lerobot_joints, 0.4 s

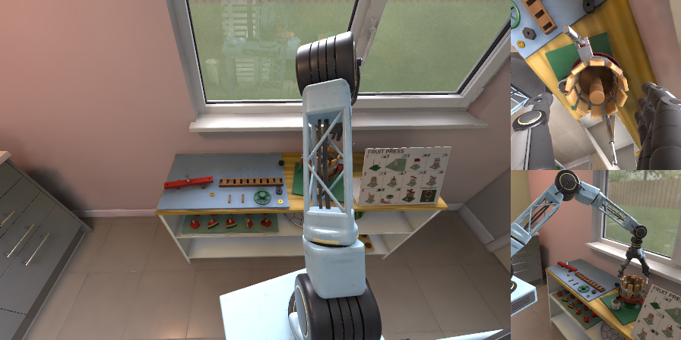R joints 12 43 -31 87 24 56 -1, 696 -399 244, 0 -2 -100, 66 -75 1, 152, tips 0 -90 177, 30 88 178, 0 88 178, -30 88 179. Torso joints 506. Camera 18 180 918, 66 -19 -72, -28 -96 0
{"j1.pos": 11.7, "j2.pos": 43.3, "j3.pos": -30.9, "j4.pos": 87.1, "j5.pos": 24.5, "j6.pos": 55.7, "j7.pos": -0.7, "grip.pos": 100, "thumb_x.pos": 0.0, "thumb_y.pos": -89.6, "thumb_z.pos": 176.7, "index_x.pos": 30.3, "index_y.pos": 87.6, "index_z.pos": 178.1, "middle_x.pos": 0.0, "middle_y.pos": 87.5, "middle_z.pos": 178.3, "ring_x.pos": -30.3, "ring_y.pos": 88.2, "ring_z.pos": 178.5, "t1.pos": 505.7}

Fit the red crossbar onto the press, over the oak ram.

{"j1.pos": 6.1, "j2.pos": 39.2, "j3.pos": -32.1, "j4.pos": 89.2, "j5.pos": 22.8, "j6.pos": 57.5, "j7.pos": 0.5, "grip.pos": 82, "thumb_x.pos": 0.0, "thumb_y.pos": -75.2, "thumb_z.pos": 176.2, "index_x.pos": 30.3, "index_y.pos": 70.7, "index_z.pos": 178.2, "middle_x.pos": 0.0, "middle_y.pos": 71.3, "middle_z.pos": 178.5, "ring_x.pos": -30.3, "ring_y.pos": 71.4, "ring_z.pos": 178.8, "t1.pos": 506.9}
